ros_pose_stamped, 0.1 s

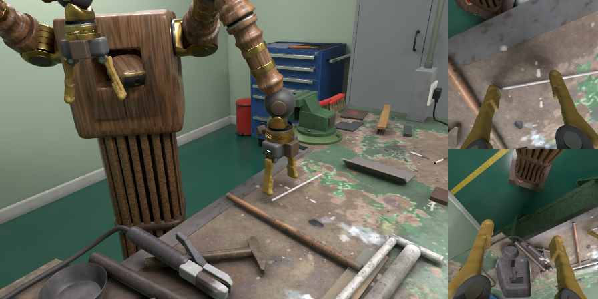R 365 -2 1136, 0 0 -100, 0 100 0, 100. L 374 419 887, -4 4 -100, -63 78 5, 89. Camera 1095 242 1304, -91 5 -40, 7 100 -5
right_pose: {position: {x: 0.3650, y: -0.0023, z: 1.1359}, orientation: {x: 0.000, y: -1.000, z: 0.001, w: 0.001}}
right_gripper: {position: 0.1000}
left_pose: {position: {x: 0.3743, y: 0.4189, z: 0.8867}, orientation: {x: 0.333, y: -0.942, z: -0.025, w: 0.011}}
left_gripper: {position: 0.0890}

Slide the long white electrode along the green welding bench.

right_pose: {position: {x: 0.3651, y: -0.0024, z: 1.1359}, orientation: {x: 0.000, y: -1.000, z: 0.001, w: 0.000}}
left_pose: {position: {x: 0.3745, y: 0.4189, z: 0.8760}, orientation: {x: 0.333, y: -0.942, z: -0.028, w: 0.007}}
